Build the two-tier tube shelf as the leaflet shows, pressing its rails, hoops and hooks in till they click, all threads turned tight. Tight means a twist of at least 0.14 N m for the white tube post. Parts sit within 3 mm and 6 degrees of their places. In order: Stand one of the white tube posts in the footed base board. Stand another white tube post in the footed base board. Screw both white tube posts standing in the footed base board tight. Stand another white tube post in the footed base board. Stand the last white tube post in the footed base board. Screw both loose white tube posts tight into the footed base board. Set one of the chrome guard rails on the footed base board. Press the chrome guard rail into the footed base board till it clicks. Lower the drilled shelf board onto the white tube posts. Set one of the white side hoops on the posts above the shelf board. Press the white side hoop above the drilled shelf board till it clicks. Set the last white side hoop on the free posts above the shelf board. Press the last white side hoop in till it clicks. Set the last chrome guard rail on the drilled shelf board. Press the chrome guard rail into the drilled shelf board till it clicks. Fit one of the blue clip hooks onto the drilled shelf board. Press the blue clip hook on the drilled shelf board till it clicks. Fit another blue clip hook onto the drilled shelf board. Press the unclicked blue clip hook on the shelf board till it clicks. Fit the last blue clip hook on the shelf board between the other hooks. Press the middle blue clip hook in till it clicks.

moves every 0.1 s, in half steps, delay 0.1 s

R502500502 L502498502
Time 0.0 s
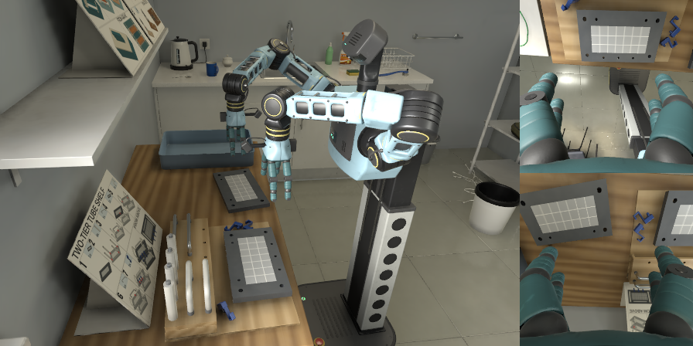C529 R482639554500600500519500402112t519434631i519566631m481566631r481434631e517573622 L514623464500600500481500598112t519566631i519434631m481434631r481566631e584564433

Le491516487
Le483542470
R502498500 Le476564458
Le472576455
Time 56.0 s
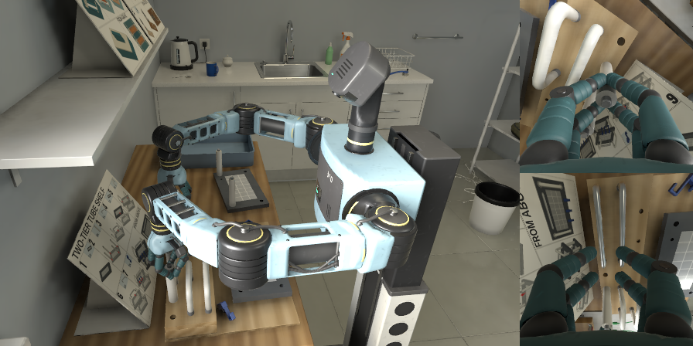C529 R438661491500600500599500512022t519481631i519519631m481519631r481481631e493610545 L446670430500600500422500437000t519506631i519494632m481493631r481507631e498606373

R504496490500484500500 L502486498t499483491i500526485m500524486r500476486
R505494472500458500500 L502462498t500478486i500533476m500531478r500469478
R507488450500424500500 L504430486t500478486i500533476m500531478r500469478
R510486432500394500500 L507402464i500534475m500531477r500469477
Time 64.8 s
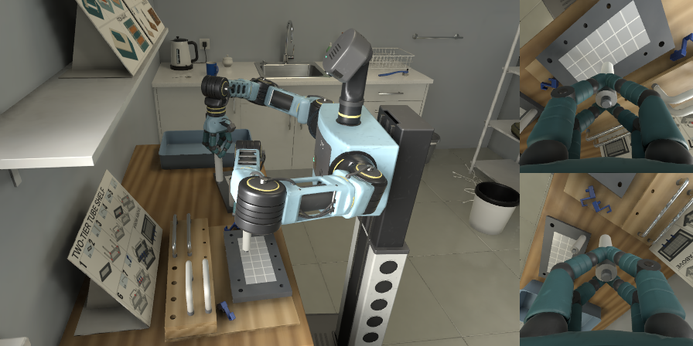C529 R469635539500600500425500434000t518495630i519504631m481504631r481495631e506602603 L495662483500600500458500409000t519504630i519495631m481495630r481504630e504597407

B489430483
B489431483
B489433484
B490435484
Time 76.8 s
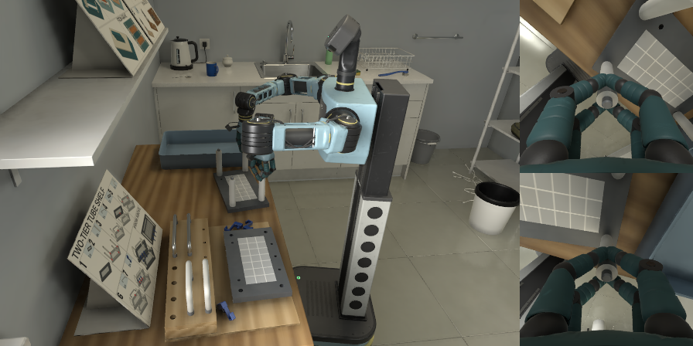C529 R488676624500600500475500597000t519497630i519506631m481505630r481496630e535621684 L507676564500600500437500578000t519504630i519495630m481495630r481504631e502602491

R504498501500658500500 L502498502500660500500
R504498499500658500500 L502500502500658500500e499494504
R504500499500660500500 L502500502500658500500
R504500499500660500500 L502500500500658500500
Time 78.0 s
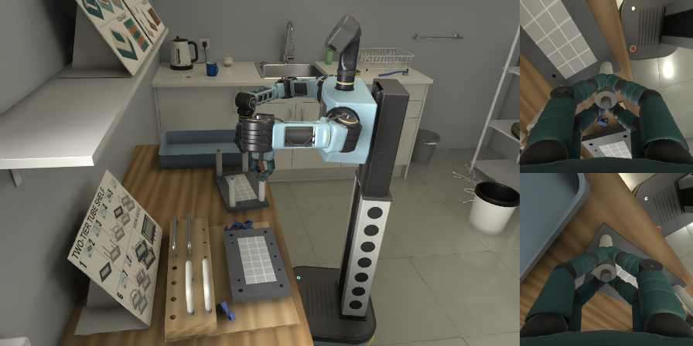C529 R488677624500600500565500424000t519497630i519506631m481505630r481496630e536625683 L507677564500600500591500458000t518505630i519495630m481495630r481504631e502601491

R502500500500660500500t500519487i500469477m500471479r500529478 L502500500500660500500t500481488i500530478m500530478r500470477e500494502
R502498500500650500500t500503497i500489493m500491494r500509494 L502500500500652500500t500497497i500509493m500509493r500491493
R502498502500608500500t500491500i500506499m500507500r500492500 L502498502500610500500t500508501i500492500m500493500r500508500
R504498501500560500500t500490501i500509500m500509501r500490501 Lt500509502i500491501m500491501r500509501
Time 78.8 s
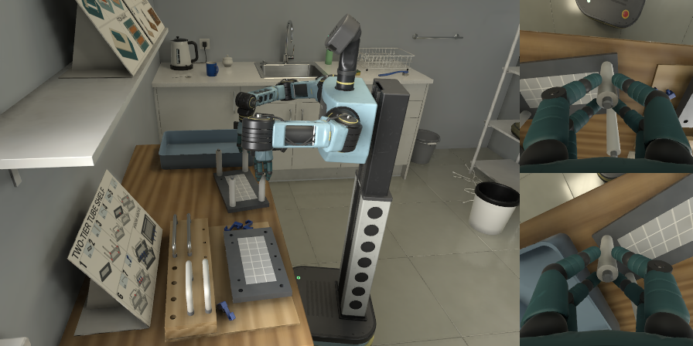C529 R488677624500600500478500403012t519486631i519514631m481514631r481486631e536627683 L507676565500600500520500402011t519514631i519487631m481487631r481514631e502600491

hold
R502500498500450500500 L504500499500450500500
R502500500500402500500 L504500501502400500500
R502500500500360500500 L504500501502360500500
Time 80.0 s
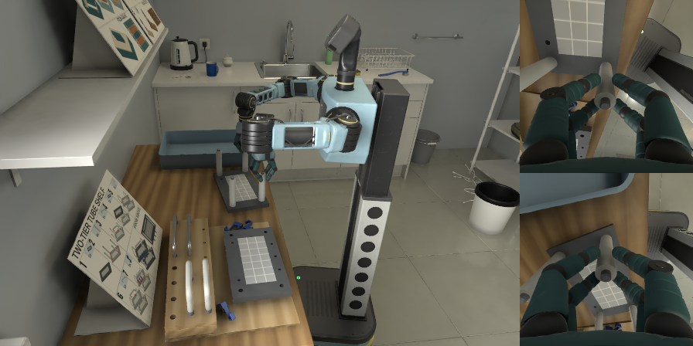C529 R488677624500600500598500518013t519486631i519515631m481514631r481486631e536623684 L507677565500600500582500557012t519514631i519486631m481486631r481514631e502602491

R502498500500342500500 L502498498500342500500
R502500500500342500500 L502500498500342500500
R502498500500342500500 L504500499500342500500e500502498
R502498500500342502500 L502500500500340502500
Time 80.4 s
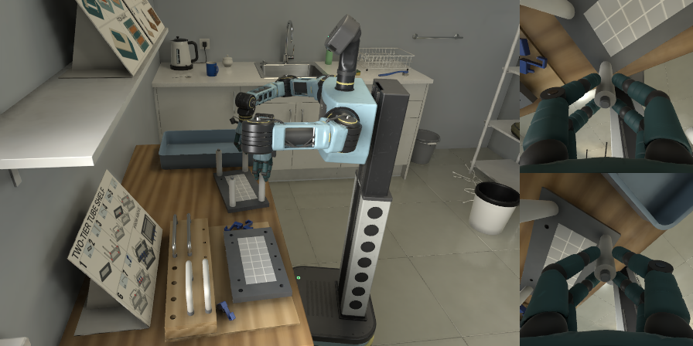C529 R488677624500600500557500582013t519486631i519515631m481514631r481486631e536622684 L507677565500600500518500598012t519514631i519486631m481486631r481514631e502602491

R502498498500340502500e498486502 L502498500500340502500
R502500500500340500500 L502500500500340502500
R502498500500340500500t500505500i500496500m500495500r500505500 L502500500500342500500t500494500i500505500m500505500r500495500
R502498500500342500500 L502500500502342500500
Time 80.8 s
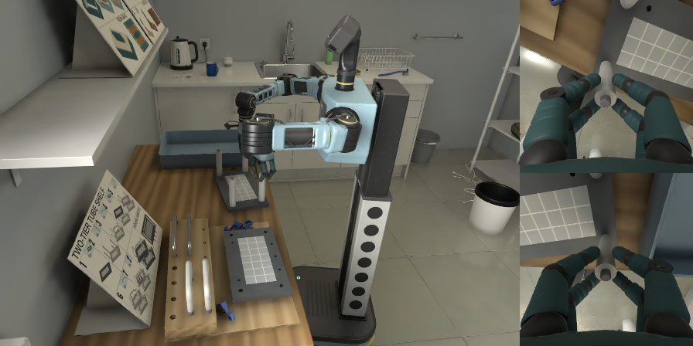C529 R488677624500600500471500596013t519486631i519514631m481514631r481486631e535620684 L507677565500600500434500575012t519514631i519486631m481486631r481514631e502603491

R502498498500342500500t500505500i500496500m500495500r500505500 L502498500502342500500t500494500i500505500m500505500r500495500e500502500
R502498498500342500500t500505500i500496500m500495500r500505500 L502498500500342500500t500498500i500505500m500505500r500494500
R502498500500342500500t500505500i500496500m500495500r500505500 L504500499500342500500i500499500m500505500r500495500
R504500499500342500500t500504500i500496500m500495500r500505500 L504500499500340500500t500493497i500508497m500507497r500492497
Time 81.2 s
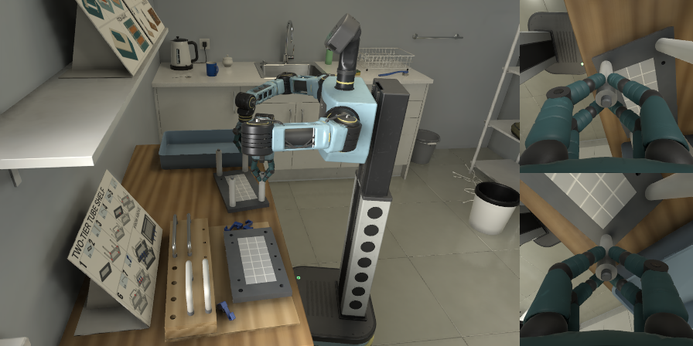C529 R488677624500600500404500527000t519493631i519509631m481508631r481493631e535619684 L507677565500600500401500485001t519509632i519492631m481493631r481507632e502604491

R502500500500358500500i500495500 L502500500500356500500t500481490i500524486m500523486r500477485e500504502
R502500500500440500500t500506497i500491496m500490495r500510495 L502498500500440500500t500473483i500536473m500536472r500464472
R502500500500536500500t500518490i500474484m500473483r500527483 L502498500500536500500t500472480i500538468m500538467r500462467
R502498500500612500500t500527482i500462470m500462469r500539469e498500498 L502498500500614500500t500475483i500535472m500536471r500465471
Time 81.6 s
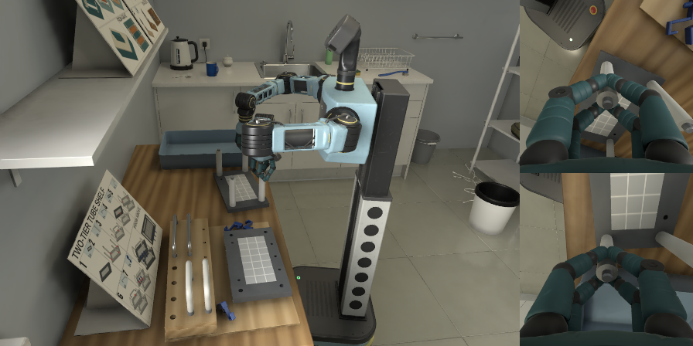C529 R488677624500600500402500481000t519496630i519507631m481505631r481495631e535619684 L507677565500600500419500442000t519504630i519495630m481495630r481505630e502604491

R502498500500646500500r500538469 L502498500500646500500t500479487i500530479m500530478r500470478
R502498500500656500500t499527480i500461466m500460465r500540465 L502500500500656500500t499477485i500533475m500533475r500467474
R502498500500660502500 L502500500500658500500t499474483i500536471m500536471r500464470e500492500
R502498500500660502500i500461467 L502500500500660500500t499473481i500537468m500537468r500462467
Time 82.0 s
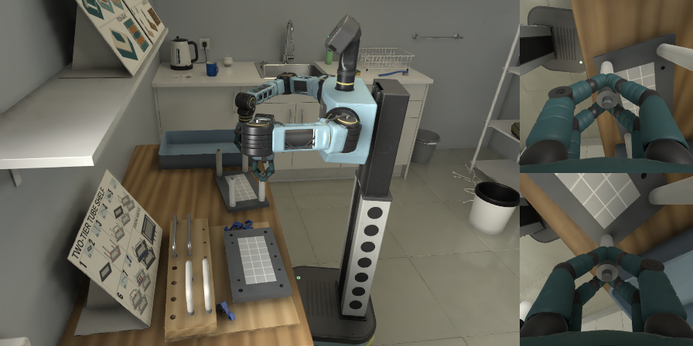C529 R488677624500600500414500551000t519497630i519506631m481505631r481496631e535619684 L507677565500600500401500510000t519504630i519495630m481495630r481505630e502604491

R502500502500660500500 L502498502500660500500
R502498502500658500500 L502498502500660500500
R502498502500658500500 L502498502500660502500
R504498499500658500500 L502500502500660502500e500494500
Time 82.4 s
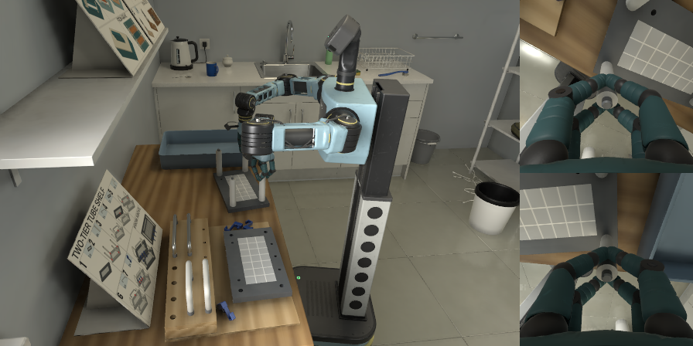C529 R488677624500600500497500600000t519497630i519506631m481505631r481496631e535621684 L507677565500600500456500590000t519504630i519495630m481495630r481504630e502603491

R504498499500660500500e500504498 L502500502500660500500
R504500499500660500500 L502500500500658500500
R504500499500660500500 L502500500500658500500
R504500499500660500500 L502500500500658500500
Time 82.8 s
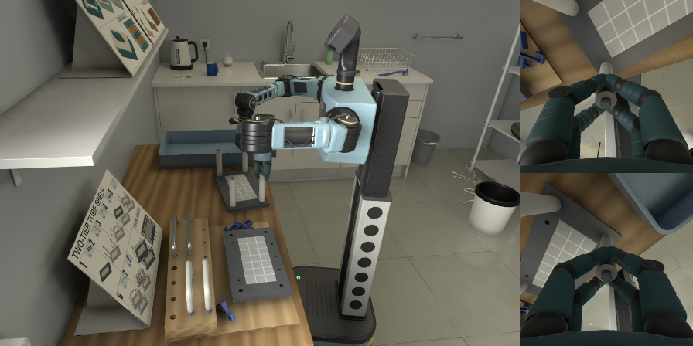C529 R488677624500600500576500565000t519497630i519506631m481505631r481496631e536622684 L507677565500600500542500591000t518504630i519495630m481495630r481504630e502602491

R504498499500658500500 L502500500500660500500
R504498499500658500500 L502498500500660500500
R502498500500658500500 L502498500500660500500e500494502
R502500500500660500500 L502500500500658500500
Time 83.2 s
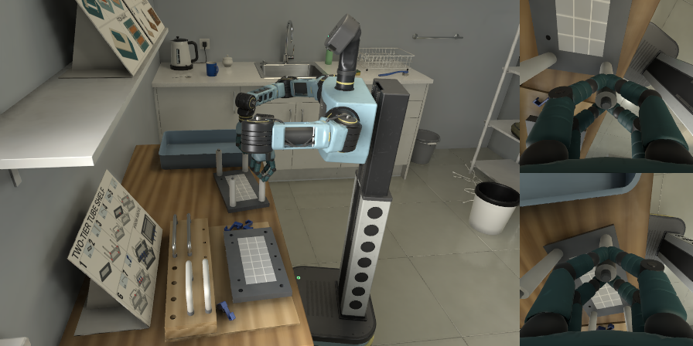C529 R488677624500600500598500481000t519497630i519506631m481505631r481496631e536624684 L507677565500600500597500523000t518504630i519495630m481495630r481505630e502602491

R502500500500660500500e497506496 L502500500500658500500
R502498500500660500500t500526481 L502500500500658500500
R502498500500658500500t500526482m500460466r500539466 L502500500500660500500t500474482i500537469m500537469r500463468
R502498500500658500500t500518488i500469478m500469477r500530477 L502500500500660500500t500481488i500529479m500528479r500471478
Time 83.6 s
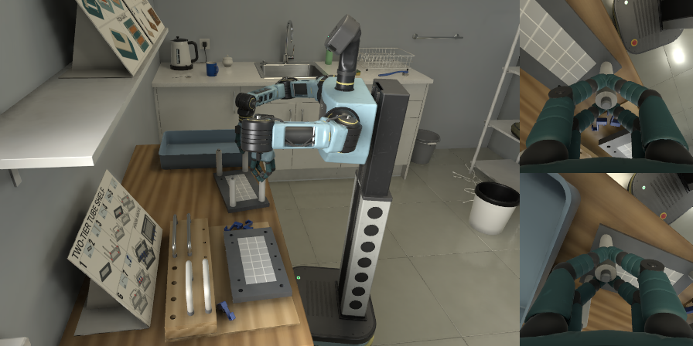C529 R488677624500600500546500411000t519497630i519506631m481505631r481496631e536625683 L507677565500600500579500439000t518504630i519495630m481495630r481505630e502601491

R502500500500650500500t500502497i500490493m500490493r500509493 L502498500500652500500t500497497i500509494m500509494r500491494e500494502
R502498500500610500500t500490501i500506500m500507500r500492500 L502498500500610500500t500509501i500493501m500493501r500508500
R504498501500562500500t500490502i500508501m500509501r500490501 Lt500509501i500491501m500491501r500509501
Rm500508501r500492501 Li500492502
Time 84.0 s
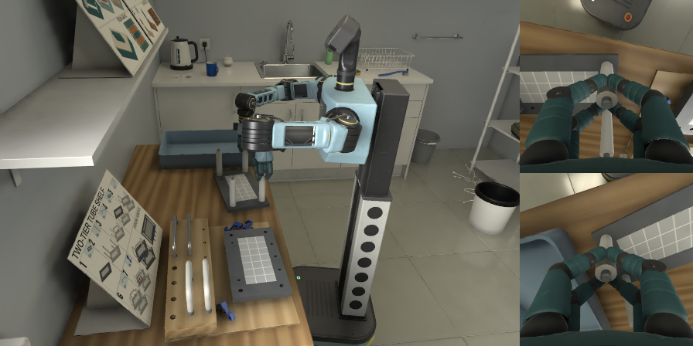C529 R488677624500600500480500402004t519489630i519509630m481510631r481491630e536627683 L507677565500600500522500402004t519511630i519491630m481491630r481510630e502601491

R502500500i500505501r500495501 Lm500495501
Rm500502500
hold
hold
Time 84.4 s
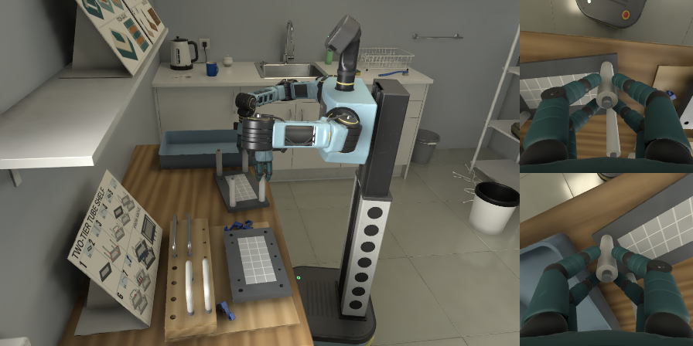C529 R488677624500600500477500403012t519486632i519514631m481514631r481486631e536627683 L507677565500600500520500402012t519514631i519486631m481486631r481514631e502601492

R502498500500450500500 L504500499500450500500
R502498500500400500500 L504500501500402500500
R502498500500360500500 L504500501500360500500
R502498500500346500500 L502500500500346500500
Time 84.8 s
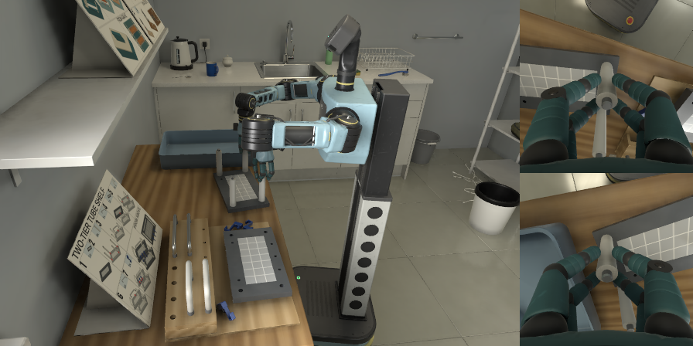C529 R488677624500600500519500402012t519486632i519514631m481514631r481486631e536626683 L507677565500600500558500418012t519514631i519486631m481486631r481514631e502601492

R502498500500342500500 L502498500500342500500e500498498
R502498498500342500500 L502498498500342502500
R502498498500342500500 L502498500500342502500
R504500497500342500500e494484499 L502500500500340502500
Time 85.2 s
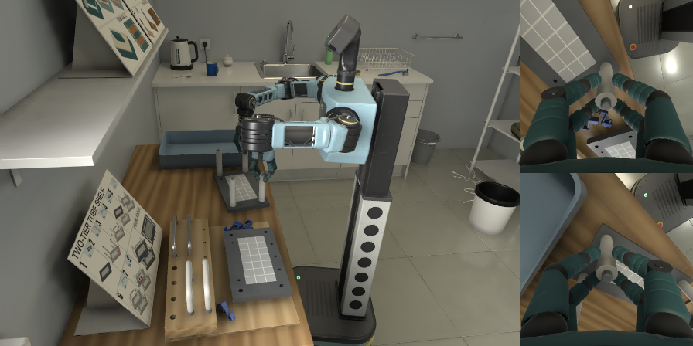C529 R488677624500600500588500453012t519486632i519514631m481514631r481486631e536625683 L507677565500600500600500494012t519514631i519486631m481486631r481514631e502601492

R504500499500340502500 L502500500502340500500
R502498500500340502500 L502500498502340500500
R502498500500340502500 L502500498502342500500
R502498500502342500500 L502498498500342500500e500500502
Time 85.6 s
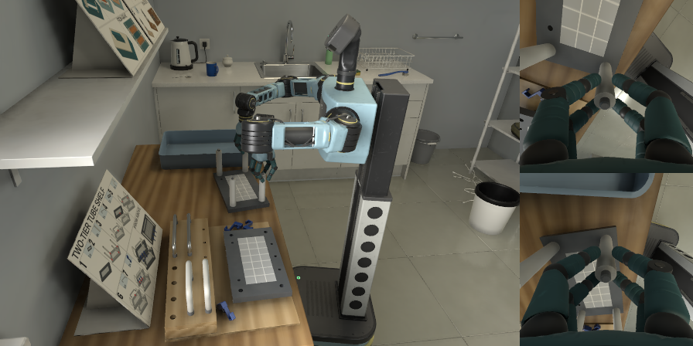C529 R488677624500600500592500540012t519486632i519514631m481514631r481486631e536623684 L507677565500600500567500574012t519514631i519486631m481486631r481514631e502603491

R502500500502342500500 L502498500500342500500
R502498500500342500500 L502498500500342500500
R502498500500340500500 L504500499500340500500
R502498498500340500500 L504500497500340500500
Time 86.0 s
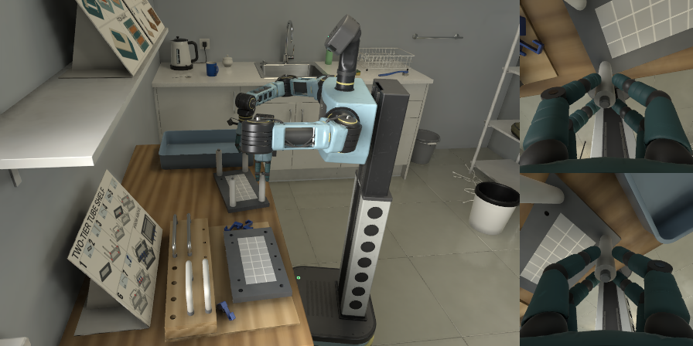C529 R488677624500600500527500596012t519486632i519514631m481514631r481486631e536622684 L507677565500600500484500599012t519514631i519486631m481486631r481514631e502603491

R502500498500340500500 L502500498500340500500
R502498498500342500500t500506500i500495500m500494500r500505500e496486501 L502500498500342500500t500496500i500505500m500505500r500495500e498502502
R502498500500342500500 L502500500500342500500
R502498500500342500500t500506500i500495500r500506500 L502500500500342500500t500496501i500506500m500505500r500495500
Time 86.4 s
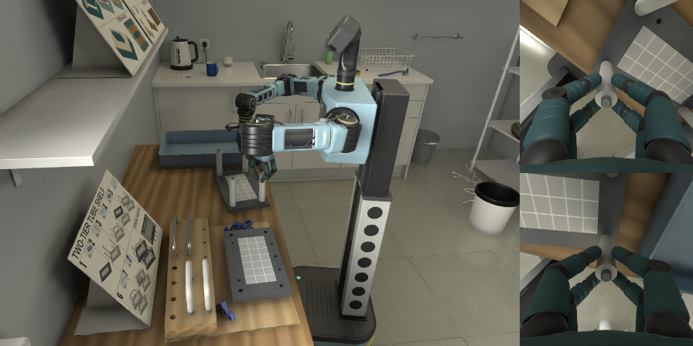C529 R488677624500600500441500581005t519490632i519511631m481511631r481489631e535620684 L507677565500600500413500549006t519511631i519489631m481489631r481511631e502604491

R502498500500342500500t500506500i500495500m500494500r500506500 L502498500500342500500t500496501i500506500m500505500r500495500
R502500500500342500500i500495500m500495500r500506500 L502498500500340500500t500495500i500505500m500505500r500495500
R502500500500340500500t500502499i500498499m500498499r500502499 L502498500500340500500t500494498i500508497m500507497r500493497e500502498
R502500500500356500500t499512494i500482491m500482491r500518491 L504500499500356500500t500482491i500525486m500524486r500475486
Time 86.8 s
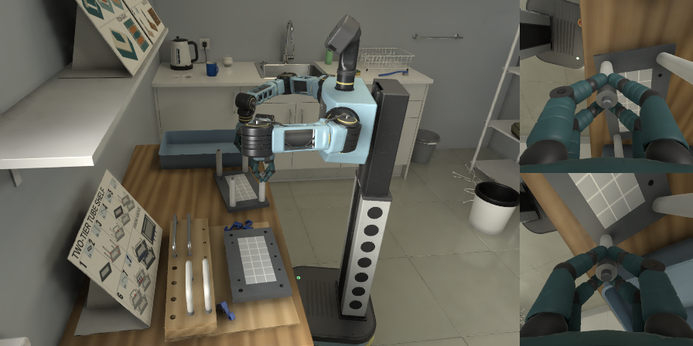C529 R488677624500600500400500505000t519495632i519508632m481507632r481493632e535619684 L507677565500600500407500463000t519508632i519494631m481493631r481507631e502605491

R502498500500440500500t499520488i500470481m500471481r500530481 L502500502500440500500t500473482i500537470m500537471r500463471
R502498500500538500500t500529479i500459465m500459465r500541465 L502500500500538500500t500471479i500539465m500540466r500461466
R502498500500614500500t500526482i500461469m500462469r500538469e500500500 L502500500500614500500t500474482i500536469m500537470r500464470
R502498500500646500500t500521486i500467476m500468476r500532476 L502498500500648500500t500474482i500537468m500537469r500463469
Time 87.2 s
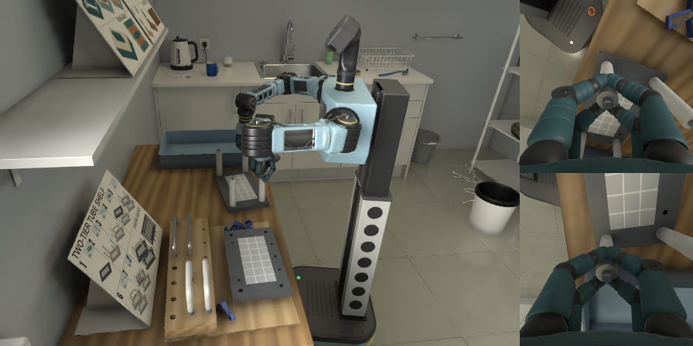C529 R488677624500600500400500499000t519497630i519506631m481505631r481496631e535619684 L507677565500600500410500457000t519505630i519496631m481495630r481505630e502605491

R502498500500656500500t499524484i500464472m500465472r500535472 L502498500500656500500t500473481i500539466m500538467r500461467
R502500500500658500500t499526482i500461469m500462468r500538468 L502500500500658500500e500492502
R502500500500660500500t499527480i500460466m500460465r500539465 L502500502500658500500
R502500500500660500500t500527480 L502500502500660500500
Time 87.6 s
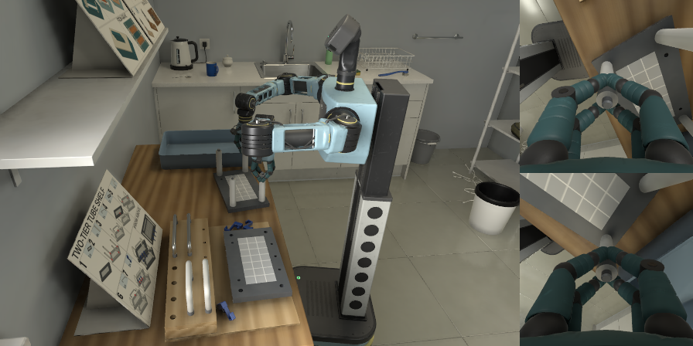C529 R488678624500600500435500576000t519497630i519506631m481505631r481496631e535620684 L507677565500600500409500542000t519505630i519496631m481495630r481505630e502604491

R502498502500660500500e500504498 L502498502500660500500
R502498502500660500500r500539466 L502498502500660502500
R504498499500658502500 L502500502500660502500
R504500499500658502500 L502500502500660500500
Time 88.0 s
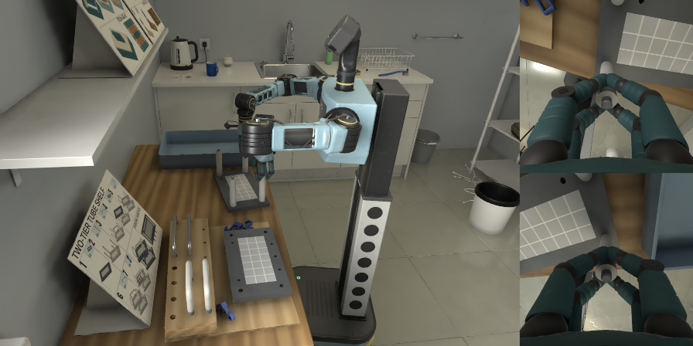C529 R488678624500600500520500598000t519497630i519506631m481505631r481496631e536621684 L507677565500600500477500597000t519505630i519496631m481495630r481505630e502603491

R504500499500658502500 L502500500500658500500e500490502
R502500500500660500500 L502500500500658500500
R502498500500660500500 L502500500500658500500
R502498500500660500500 L502500500500660500500
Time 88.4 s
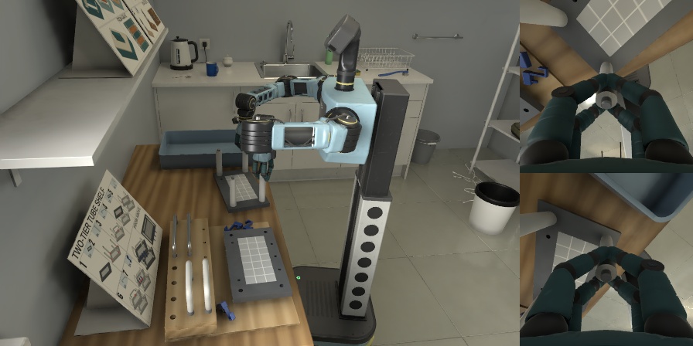C529 R488678624500600500589500546000t519497630i519506631m481505631r481496631e536623684 L507678565500600500561500579000t519505630i519496631m481495630r481505630e502602492

R502500500500658500500e500506498 L502500500500660500500
R502500500500658500500 L502500500500660500500
R502500500500658500500 L502500500500658500500
R502500500500660500500 L502500500500658500500
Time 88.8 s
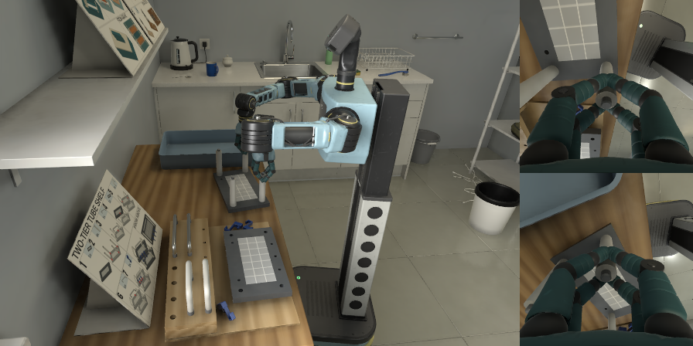C529 R488678624500600500592500460000t519497630i519506631m481505631r481496631e536624684 L507678565500600500600500501000t519505630i519496631m481495630r481505630e502602492

R502500500500660500500 L502500500500658500500e500494502
R502498500500660500500t499526481m500461466 L502500500500660500500i500538466r500462467
R504500499500660500500t499519487i500469477m500470477r500530477 L502498500500660500500t499480487i500529477m500530478r500470478
R502498500500650500500t500502497i500489493m500490493r500509493 L502498500498652500500t500496497i500509494m500509494r500491494
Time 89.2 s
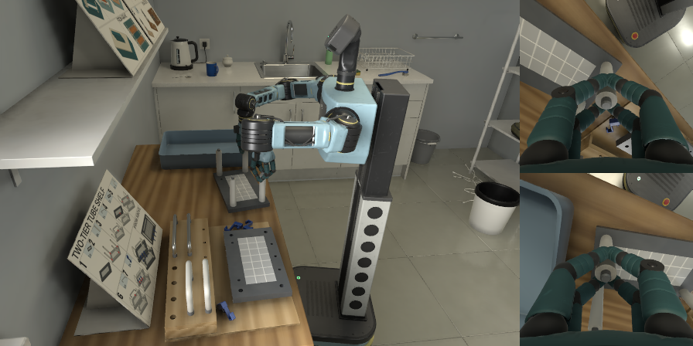C529 R488678624500600500525500403000t519497630i519506631m481505631r481496631e536627683 L507678565500600500563500423000t519505630i519496631m481495630r481505630e502601492

R504500501500610500500t500490501i500506500m500507500r500492500 L502498500498610500500t500508501i500492500m500492500r500507500
Rt500490501i500508501m500509501r500490501 Lt500509502i500490501m500490501r500509501
L504500499500522500500t500507501m500492501
Ri500505501
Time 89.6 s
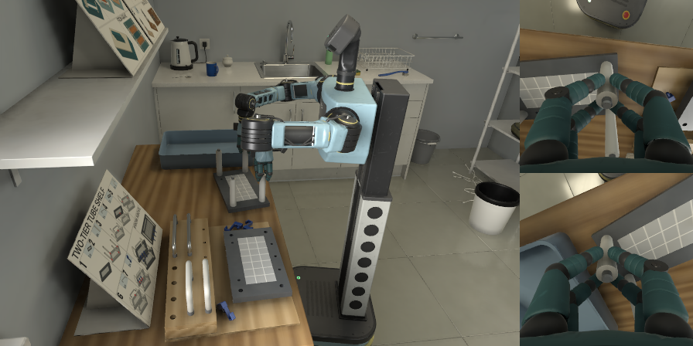C529 R488678624500600500478500402009t519487631i519512631m481512631r481488631e537628683 L507678565500600500520500402010t519514631i519488631m481488631r481512631e502601492

Rm500502500 Lr500502500
hold
hold
R499500496509476484500t500495500i500505500m500505500r500495500e470494477 L502500502480464503500t500505500i500495500m500495500r500505500
